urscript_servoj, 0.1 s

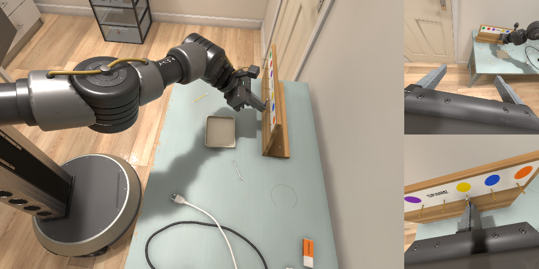R joints 77 -5 -93 40 -44 -47 -47, 792 -56 97, 74 -20 -64, -27 -96 -1, 1. L joints 36 98 -23 139 -46 -4 -67, 446 387 330, 70 -36 -62, -46 -89 0, 110. Torso joints 748. Base. Camera 550 -484 642, 8 54 -84, 99 -14 0
servoj([1.3374, -0.0954, -1.6303, 0.6907, -0.7670, -0.8236, -0.8143]) # right
rq_move(253) # right
servoj([0.6365, 1.7181, -0.3939, 2.4302, -0.7955, -0.0620, -1.1745]) # left
rq_move(0) # left
set_torso([0.748])
set_base([0.000, 0.000, 0.0000])

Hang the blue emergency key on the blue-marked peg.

servoj([1.3394, -0.0840, -1.6230, 0.7272, -0.7885, -0.8443, -0.7931]) # right
rq_move(254) # right
set_base([0.000, 0.000, -0.0001])
